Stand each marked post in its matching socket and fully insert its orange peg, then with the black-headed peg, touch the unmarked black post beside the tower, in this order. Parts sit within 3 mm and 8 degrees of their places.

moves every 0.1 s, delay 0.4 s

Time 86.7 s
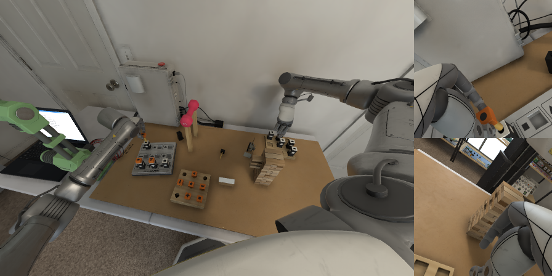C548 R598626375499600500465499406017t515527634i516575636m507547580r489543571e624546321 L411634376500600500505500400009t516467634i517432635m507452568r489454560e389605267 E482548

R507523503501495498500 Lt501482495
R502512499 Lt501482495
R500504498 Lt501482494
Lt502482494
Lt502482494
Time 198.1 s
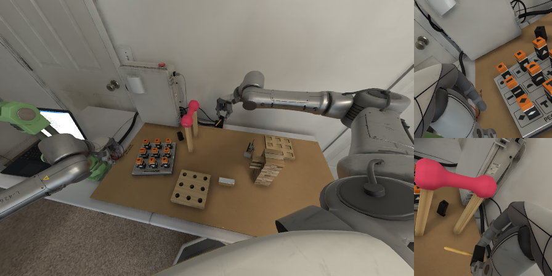C548 R522613386494599492430502572009t516533633i521567635m507549568r489547560e617555326 L397626333500600500510500400018t515473634i516425636m507453580r489457571e354577231 E482548

R499555484496491503500t514527490
R494548484497493501500t514527490
R492536486498495501500t514527490
R493522491t514527490
R496512495500499500500t514527490
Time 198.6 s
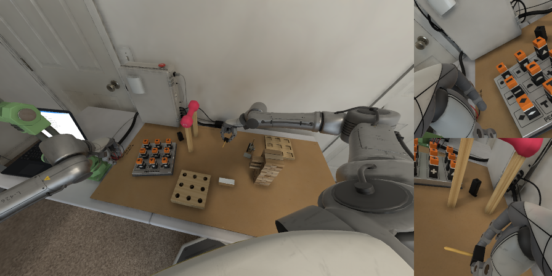C548 R528647378489598481416502555009t516533633i521567635m507549568r489547560e620566322 L397627333500600500510500400018t515473634i516425636m507453580r489457571e354578231 E482548

R499509497t514527490
R500506498t514527490
Rt514527490 L500499499
Rt514527490
Rt514527490
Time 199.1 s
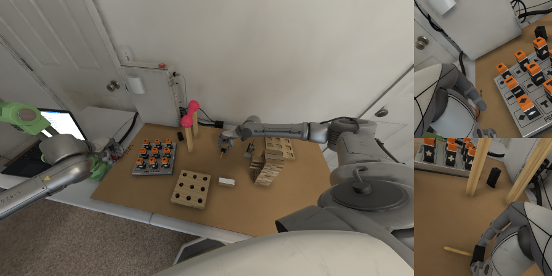C548 R525661373490597477413502549009t516533633i521567635m507549568r489547560e615576322 L397627333500600500510500400018t515473634i516425636m507453580r489457571e354578231 E482548

Rt514527490
Rt514527490
Rt514527490
R499499500t514527490
R498499500t514527490
Rt514527490
Rt514527490
Rt514527490
Rt514527490
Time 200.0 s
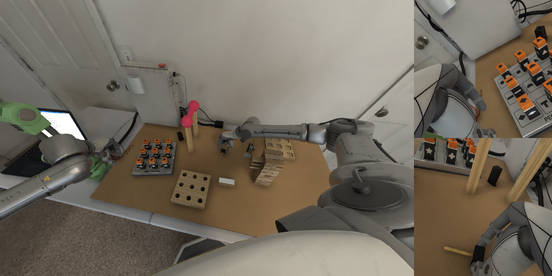C548 R525663373490597478413502549009t516533633i521567635m507549568r489547560e615577322 L397627333500600500510500400018t515473634i516425636m507453580r489457571e354578231 E482548

R501500500497500502500t514527490
R501501501495500503500t514527490
R501501501494500504500t514527490e493500506
R501500500494500504500t514527490
R500501500496500502500t514527490
R500503499t514527490
R500503499t514527490
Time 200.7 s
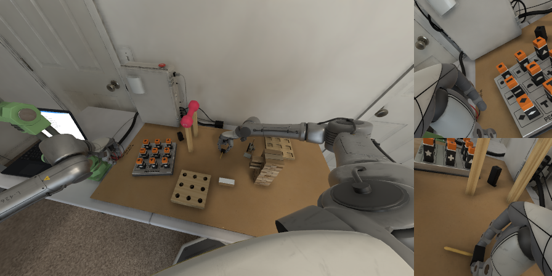C548 R525663373487596474413502549009t516533633i521567635m507549568r489547560e614577323 L397627333500600500510500400018t515473634i517425636m507453580r489457571e354578231 E482548

R500503499t514527490
R500502499t514527490
R500502499t514527490
Rt514527490
Rt514527490
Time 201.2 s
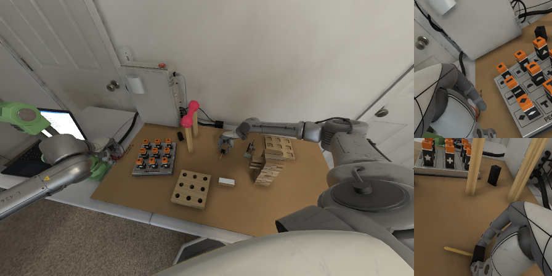C548 R525664373484594468413502549009t516533633i521567635m507549568r489547560e612578324 L397627333500600500510500400018t515473634i516425636m507453580r489457571e354578231 E482548

Rt514527490
Rt514527490
Rt511522493i500476491
Rt505508498i500491497
R501499499t500500499i501500500
R501499499t500500499i502501500
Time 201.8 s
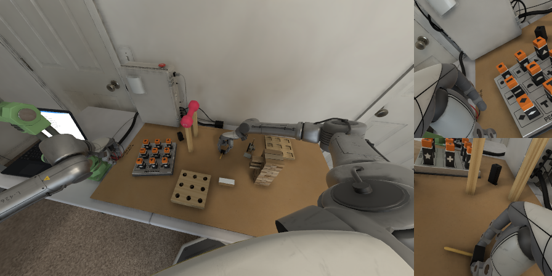C548 R525665374484594468413502549009t516533633i521567635m507549568r489547560e612579324 L397627333500600500510500400018t515473634i516425636m507453580r489457571e354578231 E482548

R500498499i501500500
R500497499t500500501i501500500
Rt500498501i501502500
R500497499t499494500i500507499m500499503r500499503
R500496499t499491500i498510500m500499506r500498505
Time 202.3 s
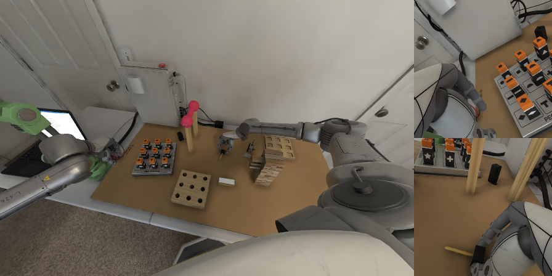C548 R525665374484594468413502549012t515531633i520569636m507549568r489547560e612579324 L397627333500600500510500400018t515473634i516425636m507453580r489457571e354578231 E482548

R500481499t499493500i497507500m500500506r500499506
R500464498i496503500m500500507r500499506
R499458497m500499506r500499506
R499461495m500499505
R498459487e511476498
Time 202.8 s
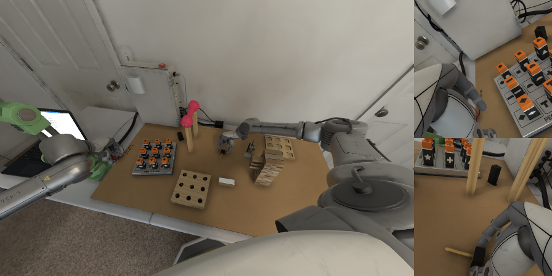C548 R525664374484594468413502549021t514525634i520577635m507548571r489545563e612578324 L397627333500600500510500400018t515473634i516425636m507453580r489457571e354578231 E482548

R497455480r500499501e514470496
R497462477
R498474480499499501500
R499487488
hold
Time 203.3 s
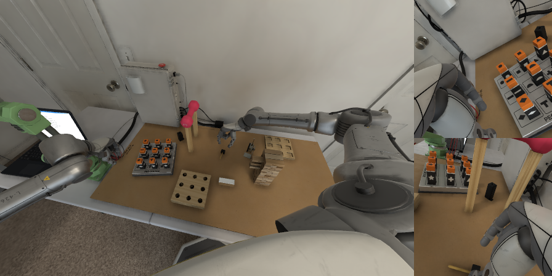C548 R525645371485594469413502549026t514522634i516579635m507547580r489544570e618566323 L397627333500600500510500400018t515473634i517425636m507453580r489457571e354578230 E482548

hold
hold
R500499498
hold
hold
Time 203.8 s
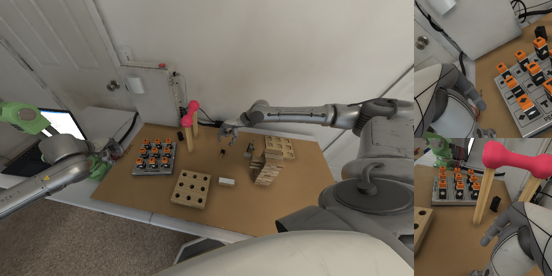C548 R524633364484594468413502548026t514521634i516579635m507547580r489543571e623558321 L397626334500600500510500400018t515473634i516425636m507453580r489457571e354577231 E482548

hold
hold
hold
hold
hold
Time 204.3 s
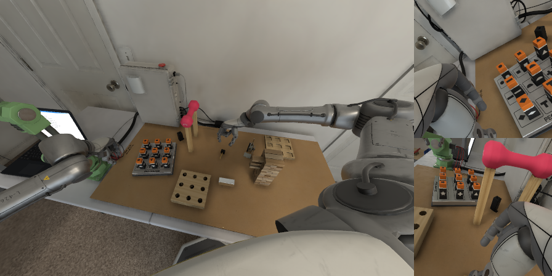C548 R524633364484593468412502548026t514522634i516579635m507547580r489543571e623558320 L397626333500600500510500400018t515473634i516425636m507453580r489457571e354577231 E482548

hold
hold
hold
hold
hold
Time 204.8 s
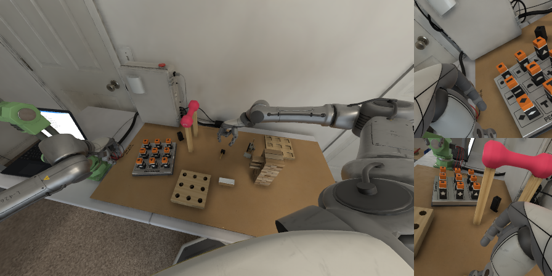C548 R524633364484593468412502548026t514522634i516579635m507547580r489543571e623558320 L397626333500600500510500400018t515473634i516425636m507453580r489457571e354577231 E482548

done
